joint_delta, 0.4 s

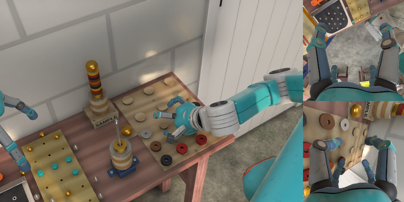R joints 37 33 -55 129 0 -103 119, 444 -155 82, 75 -8 -65, 38 -75 54, 65, tips 0 -39 123, 39 0 123, 0 39 123, -40 0 123. L joints 118 58 -93 75 -60 98 -50, 507 249 374, 0 0 -100, 0 -100 0, 126, tips 0 73 123, 73 0 123, 0 -73 123, -73 0 123. Torso joints 441. Camera 109 336 819, 42 -52 -74, -79 -61 -2

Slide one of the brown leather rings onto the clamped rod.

R436581543497506539535493t500504500i494500499m500494499r506500499 L500500500499500501499500
